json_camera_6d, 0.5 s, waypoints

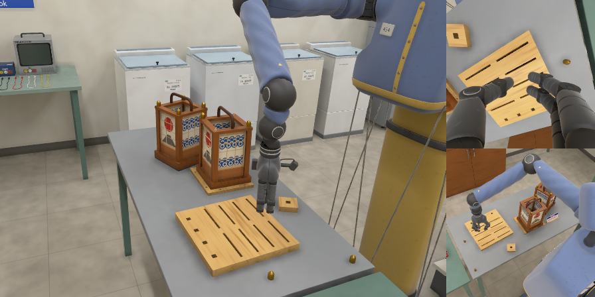R 132 170 1216, -2 87 48, -12 48 -87, 26, tips 0 -25 177, 15 23 178, -15 23 178. Base. Camera 1620, 4 -91 -42
{"arm": {"position": [0.132, 0.170, 1.216], "rotation": [0.993, 0.078, -0.092, -0.118, 0.479, -0.870], "gripper": 0.026, "thumb": [0.000, -0.025, 0.177], "index": [0.015, 0.023, 0.178], "middle": [-0.015, 0.023, 0.178]}, "base": [0.000, 0.000, 0.000]}

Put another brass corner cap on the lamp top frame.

{"arm": {"position": [0.142, 0.317, 1.117], "rotation": [0.993, 0.084, -0.085, -0.112, 0.410, -0.905], "gripper": 0.027, "thumb": [0.000, -0.026, 0.177], "index": [0.015, 0.024, 0.178], "middle": [-0.015, 0.023, 0.178]}, "base": [0.000, 0.000, -0.001]}
